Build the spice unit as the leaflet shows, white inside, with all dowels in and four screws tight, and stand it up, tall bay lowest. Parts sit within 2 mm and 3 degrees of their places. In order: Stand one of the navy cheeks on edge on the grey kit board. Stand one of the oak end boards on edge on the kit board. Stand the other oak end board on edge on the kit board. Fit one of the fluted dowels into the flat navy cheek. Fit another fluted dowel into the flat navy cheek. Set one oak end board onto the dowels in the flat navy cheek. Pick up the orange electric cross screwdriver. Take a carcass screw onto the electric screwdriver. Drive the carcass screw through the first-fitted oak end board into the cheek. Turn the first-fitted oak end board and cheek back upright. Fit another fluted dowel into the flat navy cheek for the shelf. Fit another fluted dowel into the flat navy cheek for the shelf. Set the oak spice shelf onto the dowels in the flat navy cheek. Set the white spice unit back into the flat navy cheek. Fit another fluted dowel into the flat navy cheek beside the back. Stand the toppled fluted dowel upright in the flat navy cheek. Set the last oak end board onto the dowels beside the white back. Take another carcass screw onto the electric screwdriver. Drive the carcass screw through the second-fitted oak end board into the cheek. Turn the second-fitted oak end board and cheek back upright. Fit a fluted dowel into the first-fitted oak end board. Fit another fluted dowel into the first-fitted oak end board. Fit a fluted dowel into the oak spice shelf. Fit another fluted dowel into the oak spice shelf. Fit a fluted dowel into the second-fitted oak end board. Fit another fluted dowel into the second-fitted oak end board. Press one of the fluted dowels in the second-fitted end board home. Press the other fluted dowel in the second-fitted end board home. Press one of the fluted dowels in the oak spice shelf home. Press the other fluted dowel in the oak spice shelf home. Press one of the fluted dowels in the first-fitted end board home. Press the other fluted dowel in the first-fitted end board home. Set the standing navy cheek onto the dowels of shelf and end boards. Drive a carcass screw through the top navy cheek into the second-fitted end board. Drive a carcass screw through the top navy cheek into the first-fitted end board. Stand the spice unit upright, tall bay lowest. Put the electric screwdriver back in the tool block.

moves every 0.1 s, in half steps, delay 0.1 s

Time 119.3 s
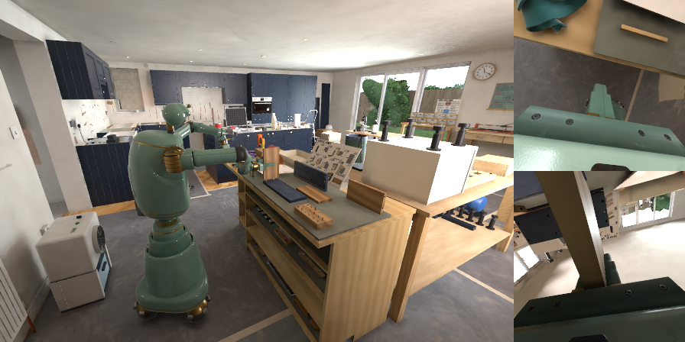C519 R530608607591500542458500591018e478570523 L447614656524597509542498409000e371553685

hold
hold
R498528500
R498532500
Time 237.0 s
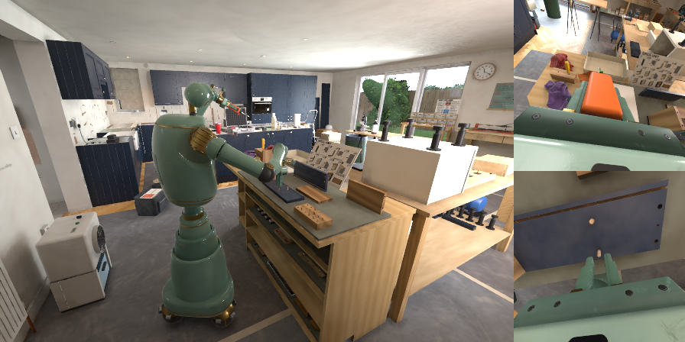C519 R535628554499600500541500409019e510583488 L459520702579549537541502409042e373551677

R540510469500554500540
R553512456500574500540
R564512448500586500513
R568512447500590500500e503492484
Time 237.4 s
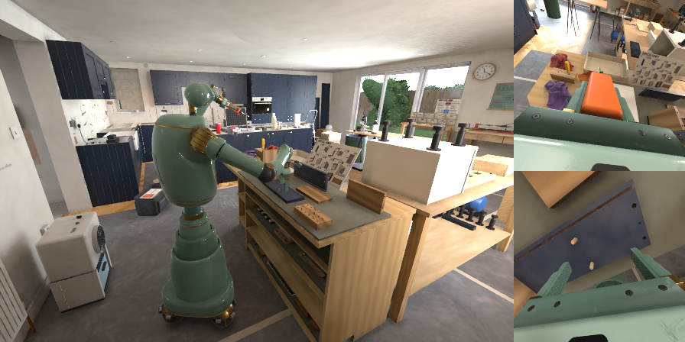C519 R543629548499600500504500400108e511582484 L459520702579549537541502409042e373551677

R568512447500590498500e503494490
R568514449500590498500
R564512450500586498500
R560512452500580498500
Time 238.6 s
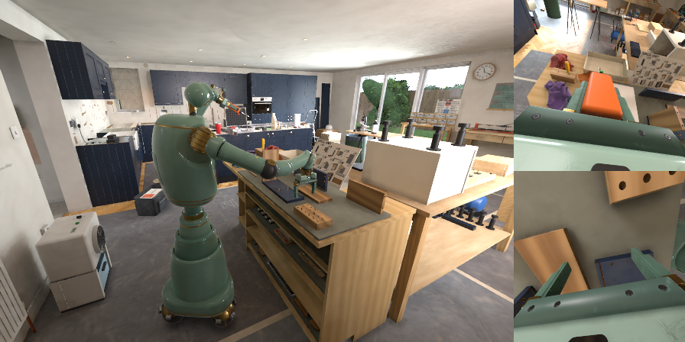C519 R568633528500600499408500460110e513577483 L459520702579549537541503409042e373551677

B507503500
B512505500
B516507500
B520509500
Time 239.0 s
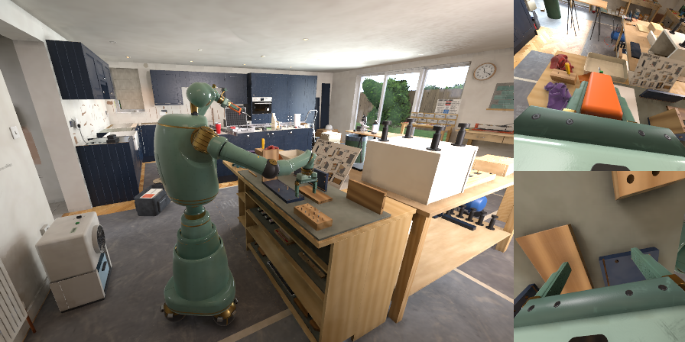C519 R570633530500600499409500460110e515577485 L461520704579549537541503409042e375551679

B523510499
B524510499
B525511500
B525511500
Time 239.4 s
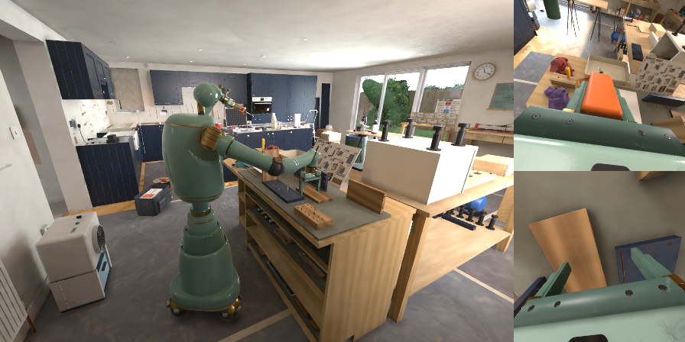C519 R577633538500600499408500460110e522577493 L469520712579549537541502409042e382551687

B523510500
B520509500
B517507499
B513505499
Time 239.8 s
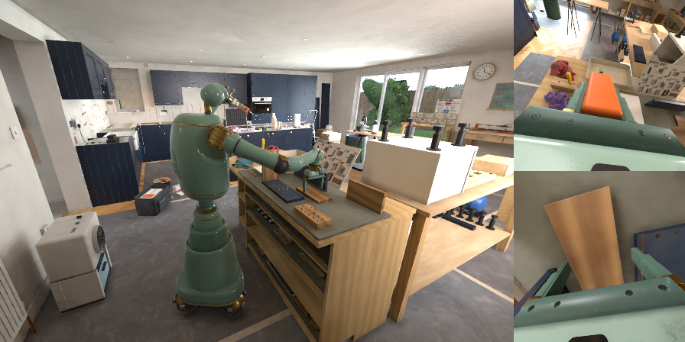C519 R585633547500600499408499460110e529577501 L477520721579549537541502409042e389551695

B508504500
hold
hold
R498502498
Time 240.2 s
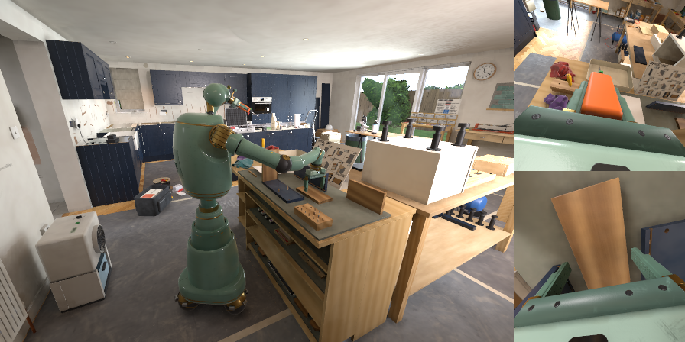C519 R587633549500600499408499460110e531577504 L479520723579549537541502409042e392551698

hold
hold
hold
hold
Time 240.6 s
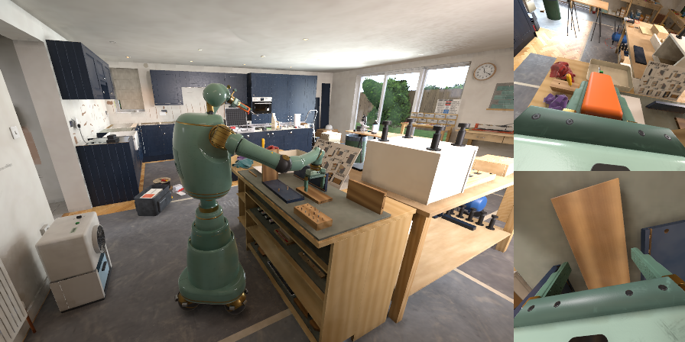C519 R587633549500600499408500460110e531577504 L479520723579549537541502409042e392551698

hold
hold
hold
R498508500
R498516498 L498500498
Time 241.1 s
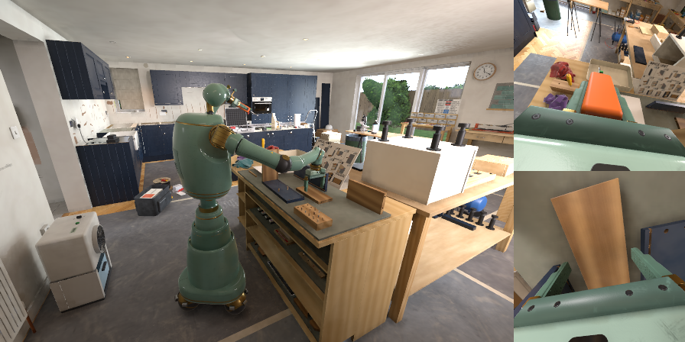C519 R587633549500600499408500460110e531577504 L479520723579549537541502409042e392551698

R498522498
R498526500502498500500
R498526500
R498522498
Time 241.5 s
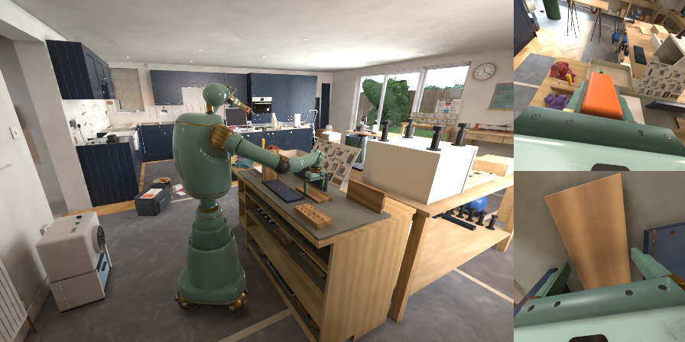C519 R587637549500600500409500459110e531579504 L479520723579549537541502409042e392551698

R498520500
R498522500
R500518500
R500514498
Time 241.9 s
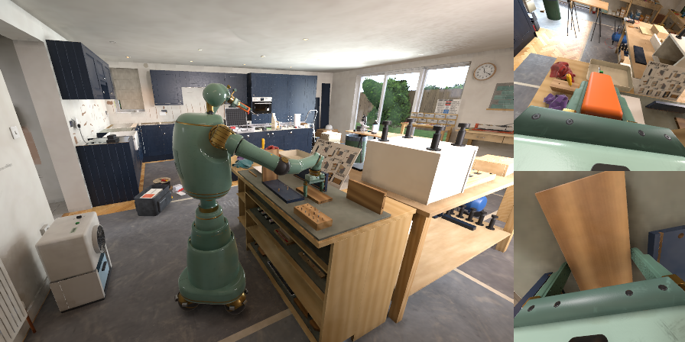C519 R587641549500600500409500459110e530580505 L479520723579549537541502409042e392551698

R500510498
hold
hold
hold
R500504500500500500460
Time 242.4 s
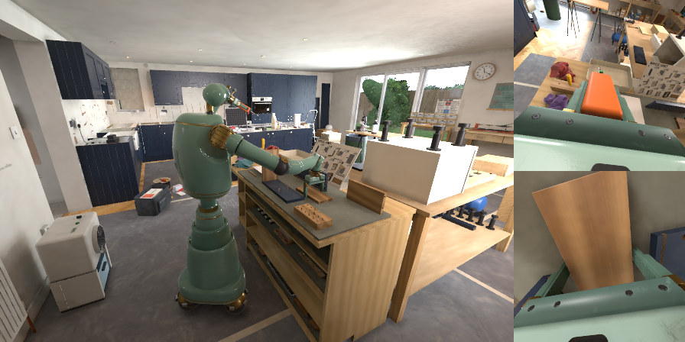C519 R587642549500600500409500459110e530581506 L479520723579549537541503409042e392551698

R500504500500500500460
R498504500500500500460
R500504500500500500490
R500504500500500500490
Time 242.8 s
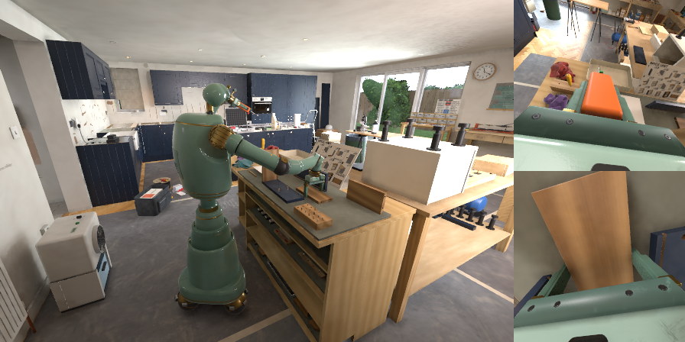C519 R587642549500600500409499459103e530581506 L479520723579549537541502409042e392551698

R500504500500500500490
hold
hold
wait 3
Re496508504
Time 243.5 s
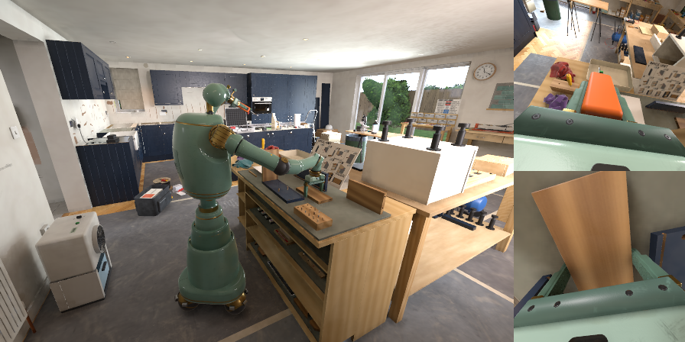C519 R587642549500600500409499459103e530581506 L479520723579549537541502409042e392551698

Re489524511
Re482534521
R500502500e480536527
Re480534531
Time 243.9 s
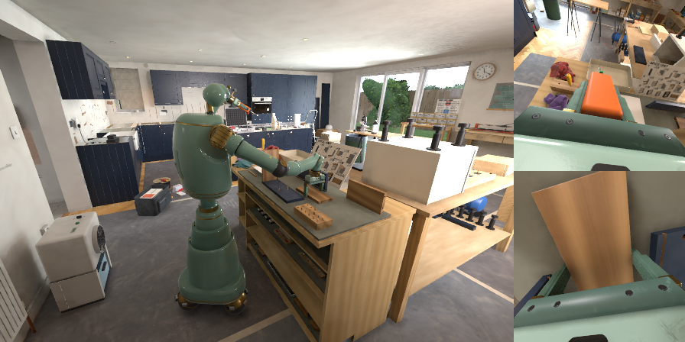C519 R587642549499600500409499459103e528585508 L479520723579549537541502409042e392551698

Re479530535
Re479528537
Re479524539
Re479520543
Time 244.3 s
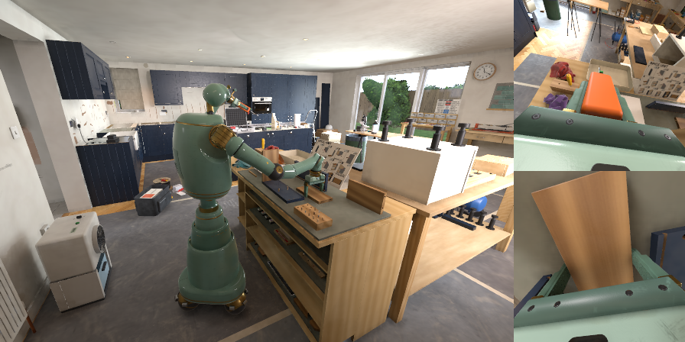C519 R587642549499600500409499459103e524592515 L479520723579549537541503409042e392551698

R500502500e481514545
Re483510545
Re483508545
Re485504545
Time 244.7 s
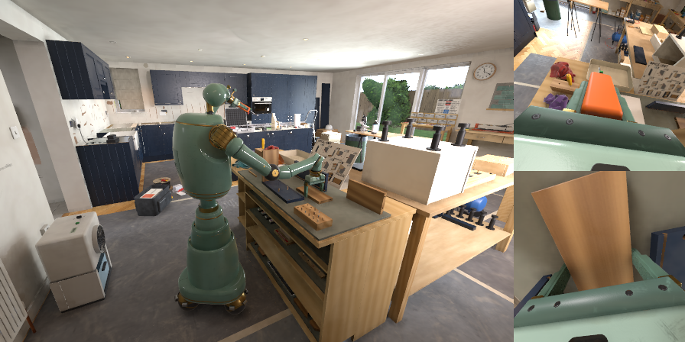C519 R587643549499600500409499459103e520595525 L479520723579549537541503409042e392551698

Re487500543
Re487494543
Re489492543
R500500500e491488539
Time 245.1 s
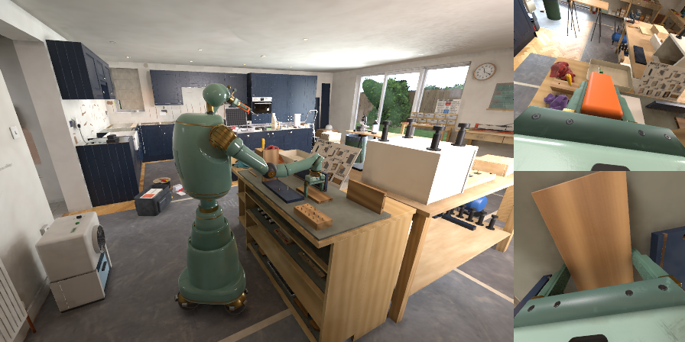C519 R587643549499600500409499459103e517595534 L479520723579549537541502409042e392551698

Re491486539
Re493484538
R500490500
R500476500500500498500
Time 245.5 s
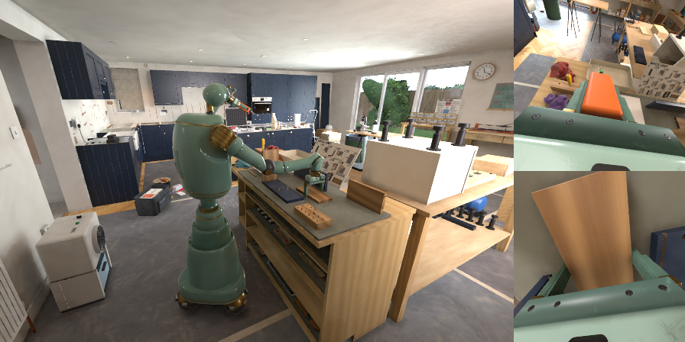C519 R587643549499600500409499459103e515593542 L479520723579549537541503409042e392551698

R500448496494496494500
R498422496487492491500
R496402496475486484500
R496390494464478477500
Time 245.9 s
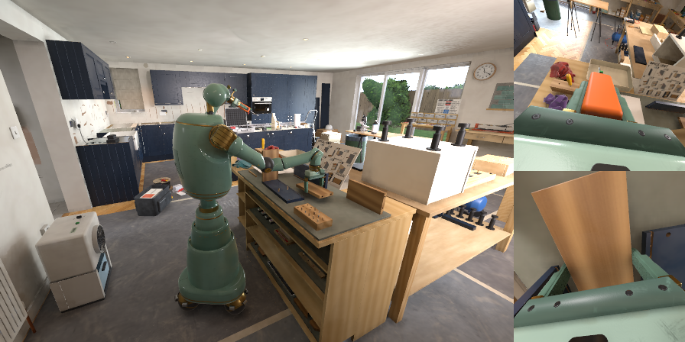C519 R587632548503600495410501456103e514591548 L479520723579549537541503409042e392551698

R494382494454474471500
R494380494450472468500
R494378494450470468500
R494378494448470468500e497514486
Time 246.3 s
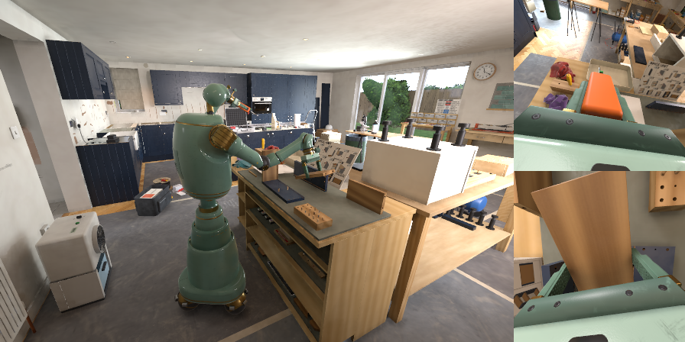C519 R586607547526591467420501440103e509591554 L479520723579549537541503409042e392551698

R494392496446470466500e503526462
R494408496442468464500
R494436500437464459500
R492462503433460455500
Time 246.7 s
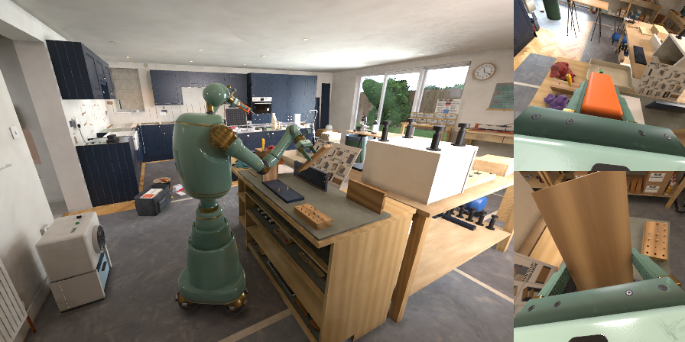C519 R585583547557562445436491424103e509596547 L479520723579549537541502409042e392551698

R489476507429458455500
R489482509427458455500
R487486513427456455500
R483490515427456455500e533460344
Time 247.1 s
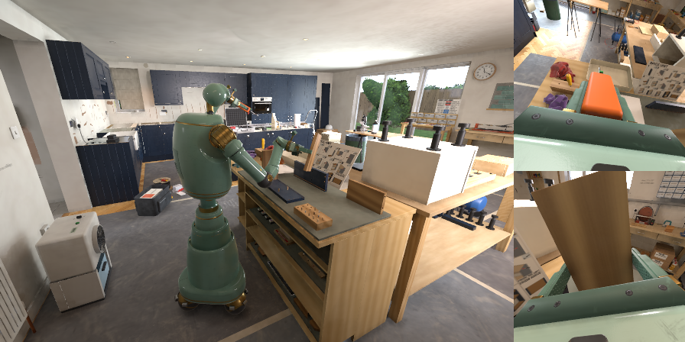C519 R583575549583515447453469417103e511605518 L479520723579549537541502409042e392551698

R481488517427460451500e536438362
R479486517430464447500e530428388
R475486518432470441500e524428413
R471488518432474435500e521430435
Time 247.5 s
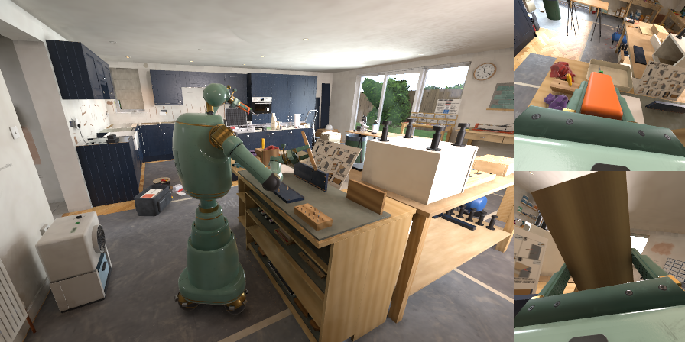C519 R578572553589456488460438432103e518594489 L479520723579549537541502409042e392551698

R471490518435476431500e518436451
R467492520437476429500e517440463
R464496522437478429500e516440469
R465502520437478429500e516440475
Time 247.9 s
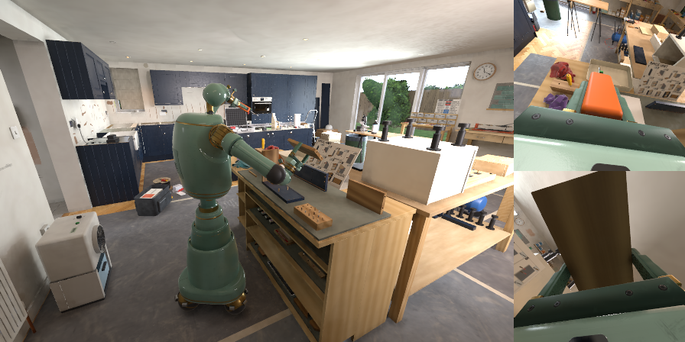C519 R571569558555424534438436455103e522580478 L479520723579549537541503409042e392551698

R463512519437478427500e517438483
R463526517437478427500
R465544518437478427500
R467560514439478429500
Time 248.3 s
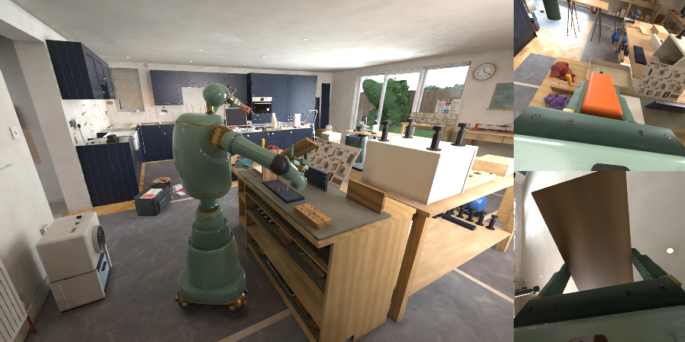C519 R564571562512430570417454468103e525568474 L479520723579549537541503409042e392551698

R469566512441478434500
R473566508442480436500
R482554505456486449500
R490538501468490464500
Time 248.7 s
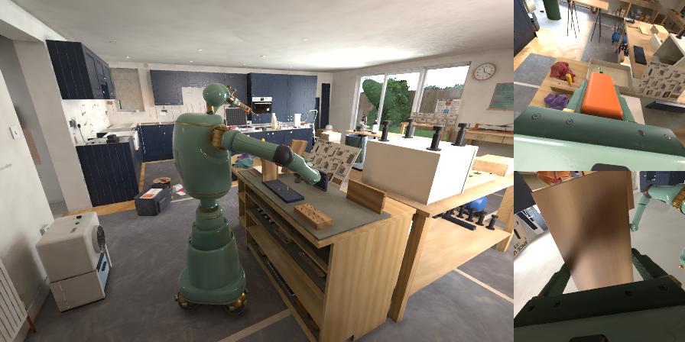C519 R556586566468480593407489466103e528558475 L479520723579549537541503409042e392551698

R494520500483494481500
hold
hold
hold
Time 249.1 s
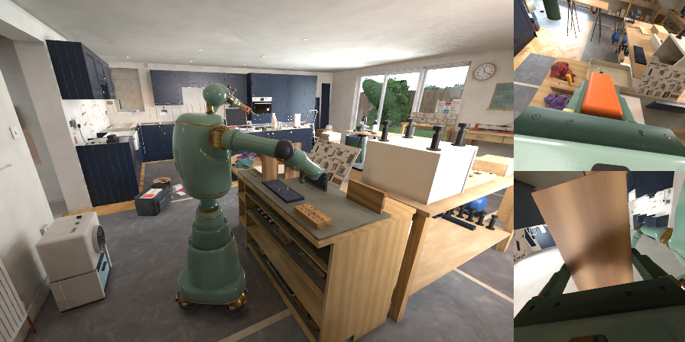C519 R554591566462500592408499462103e529553475 L479520723579549537541503409042e392551698

hold
hold
B493500500
B479499499
B467498499
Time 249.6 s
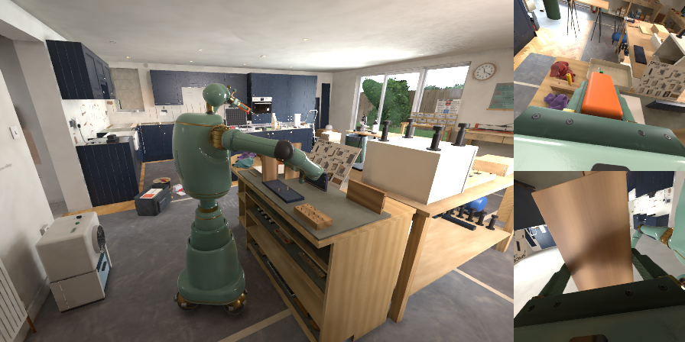C519 R553592565462500592408499462103e527553475 L478520722579550536541502409042e391551697

B465498499
B474499500
R504506502
hold
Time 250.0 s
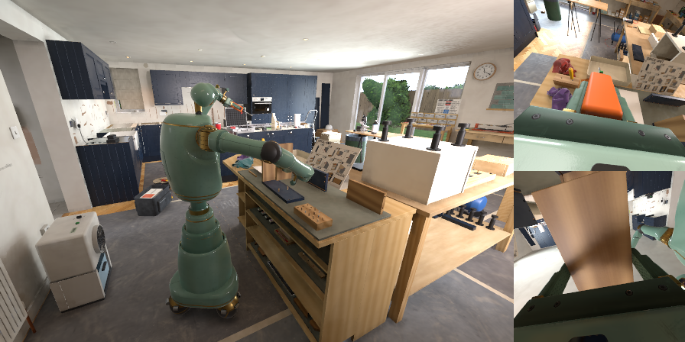C519 R540590558462500593407500462103e516553468 L464519715579549537541503409042e379551691

hold
hold
hold
hold
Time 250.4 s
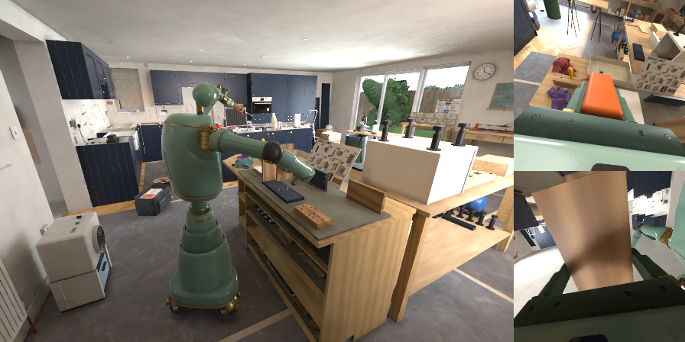C519 R541591559462500592408500462103e516554468 L466519716579549537541503409042e379551691

hold
hold
hold
R496512498
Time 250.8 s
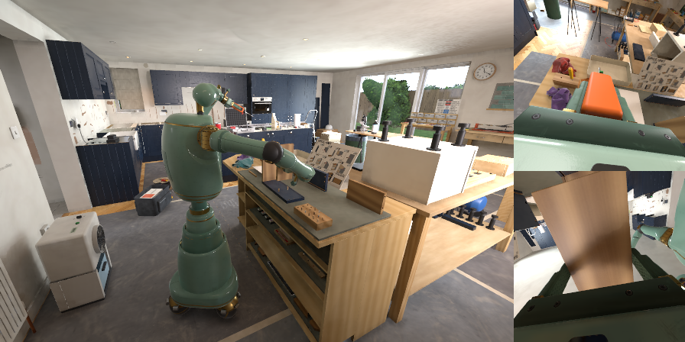C519 R542591559462500592408499462103e515554468 L466520716579549537541503409042e379551691

R498526500498500498500
R498536500
R498540500498500500500
R498532500
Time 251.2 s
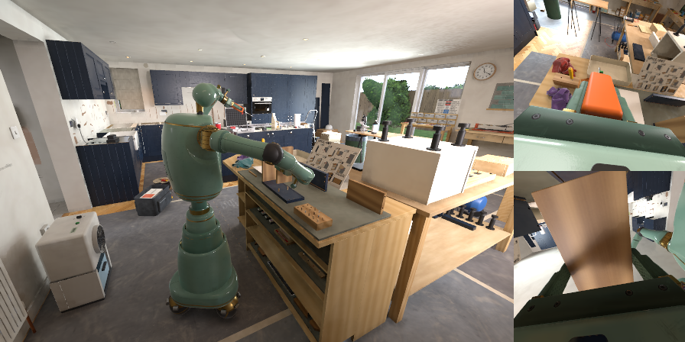C519 R541596559462501592408500462103e516555470 L466520716579549537541503409042e379551691

R498518500
R498510500
hold
hold
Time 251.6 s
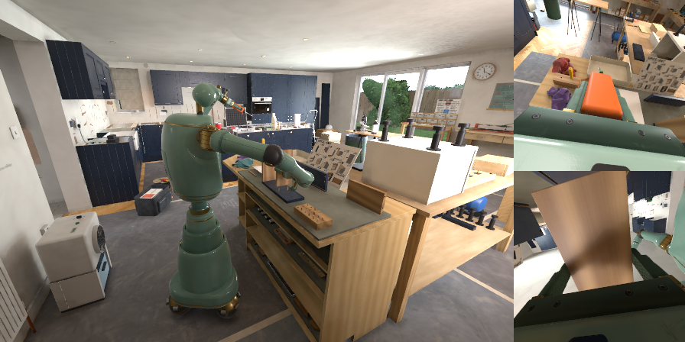C519 R541600559462502592408499462103e516558471 L466520716579549537541503409042e379551691

hold
R498506498500500498500
R498512498
R500516498
R500514500500502500500
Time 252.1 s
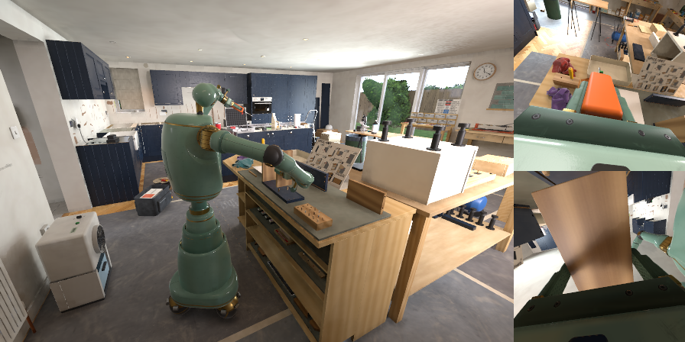C519 R541602559462502592408500462103e516558471 L466520716579549537541503409042e379551691

R498510500
R498504498500500500500
R498502498
hold
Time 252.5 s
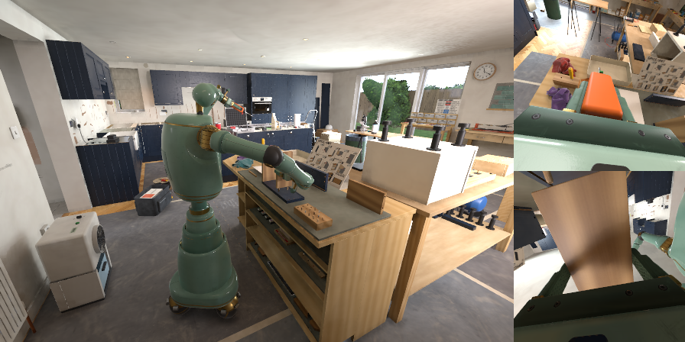C519 R541603559463502593407500463103e516559472 L466520716579549537541503409042e379551691

hold
R498502500
R498504502502500502500
R498504502504498502500
R498504502
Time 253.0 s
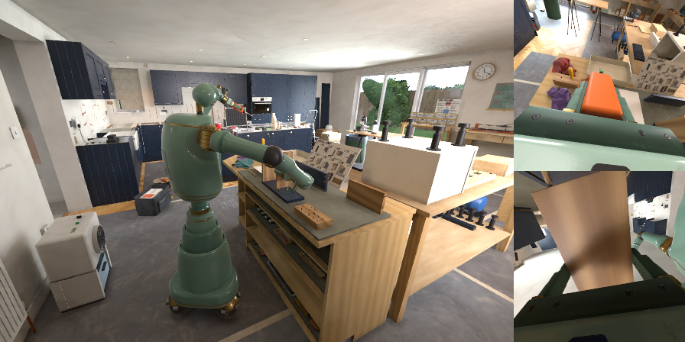C519 R541604559462502593407500462103e517559472 L466520716579549537541503409042e379551691

R500502502502500500500
hold
hold
R498506498
R496512498
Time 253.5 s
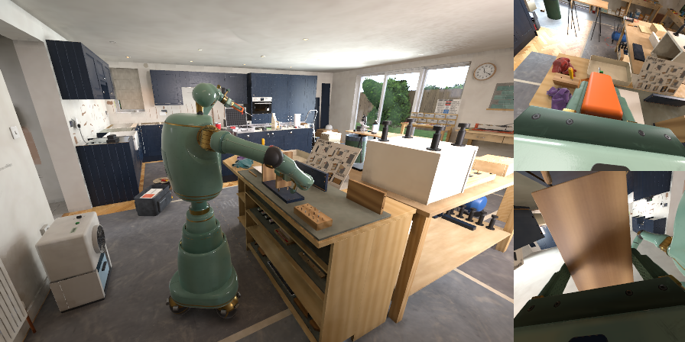C519 R541604560462500592408500462103e517560473 L466520716579549537541503409042e379551691

R496514500
R498514500
R500514500
R498514498500500502500
